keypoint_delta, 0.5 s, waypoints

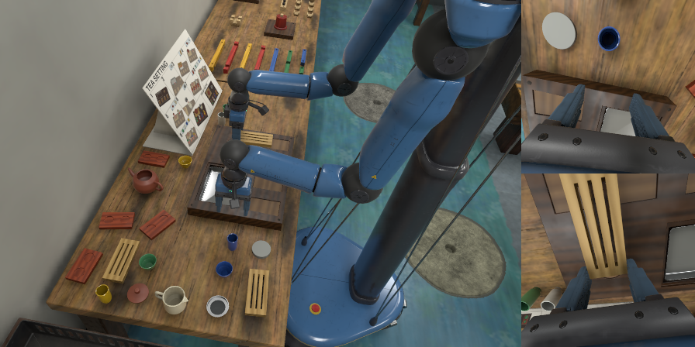R -14 889 1013, 1 100 0, -10 0 -99, 55. L -15 893 686, 0 100 0, -99 0 12, 70. Base. Camera 985, 6 73 68, 100 -8 0

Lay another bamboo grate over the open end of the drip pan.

R466516380502499491498499507 L547508371500500504499500497 B500500500
